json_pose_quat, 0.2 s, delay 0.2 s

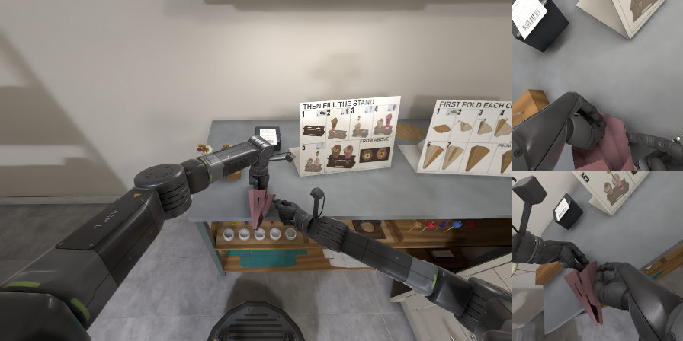R 412 -51 54, 22 91 -34, 74 -38 -55, 0, tips 33 78 95, 29 111 121, 5 40 64, -10 38 58, -22 38 55. L 511 -28 13, -54 3 -84, -84 4 54, 0, tips 14 -38 123, 23 -46 124, 6 -46 123, -10 -41 61, -22 -40 55. Base. Head 0 47. Camera 70 -2 630, 68 0 -73, 0 -100 0
{"right": {"position": [0.412, -0.051, 0.054], "rotation": [0.478, -0.767, -0.283, -0.322], "gripper": 0.000, "thumb": [0.033, 0.078, 0.095], "index": [0.029, 0.111, 0.121], "middle": [0.005, 0.040, 0.064], "ring": [-0.010, 0.038, 0.058], "little": [-0.022, 0.038, 0.055]}, "left": {"position": [0.511, -0.028, 0.013], "rotation": [0.192, 0.662, -0.695, -0.204], "gripper": 0.000, "thumb": [0.014, -0.038, 0.123], "index": [0.023, -0.046, 0.124], "middle": [0.006, -0.046, 0.123], "ring": [-0.010, -0.041, 0.061], "little": [-0.022, -0.040, 0.055]}, "base": [0.000, 0.000, 0.000], "head": [-0.004, 0.823]}

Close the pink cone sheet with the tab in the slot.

{"right": {"position": [0.410, -0.049, 0.065], "rotation": [0.451, -0.790, -0.306, -0.281], "thumb": [0.033, 0.078, 0.094], "index": [0.030, 0.109, 0.122], "middle": [0.005, 0.040, 0.063], "little": [-0.021, 0.038, 0.055]}, "left": {"position": [0.510, -0.028, 0.008], "rotation": [0.195, 0.661, -0.694, -0.207], "thumb": [0.015, -0.041, 0.122], "index": [0.024, -0.049, 0.125], "middle": [0.006, -0.049, 0.125]}}
